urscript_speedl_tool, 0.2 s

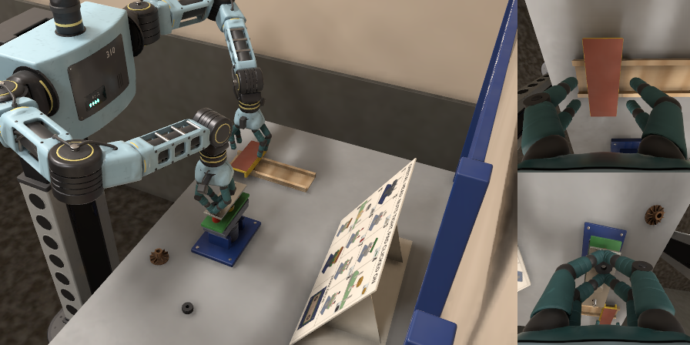R -92 873 956, 0 100 1, -97 0 24, 0, tips 19 -4 129, 19 3 130, -19 4 130, -19 -3 129. L -17 962 1308, 0 100 -1, 90 0 -44, 70, tips 19 43 131, 19 -43 131, -19 -43 131, -19 43 131. Base. Camera 1035, 1 63 78, 100 -1 0

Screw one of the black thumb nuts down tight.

speedl(in_tool([0.002, -0.002, 0.001, 0.01, 0.00, 1.97]), a=5) # right
rq_move(255) # right
set_thumb([0.000, 0.000, 0.000]) # right
set_index([0.000, 0.000, 0.000]) # right
set_middle([0.000, 0.000, 0.000]) # right
set_ring([0.000, 0.000, 0.000]) # right
speedl(in_tool([0.000, 0.000, 0.000, 0.00, 0.00, 0.00]), a=5) # left
rq_move(94) # left
set_thumb([0.000, 0.000, 0.000]) # left
set_index([0.000, 0.000, 0.000]) # left
set_middle([0.000, 0.000, 0.000]) # left
set_ring([0.000, 0.000, 0.000]) # left
set_base([0.000, 0.000, 0.00])
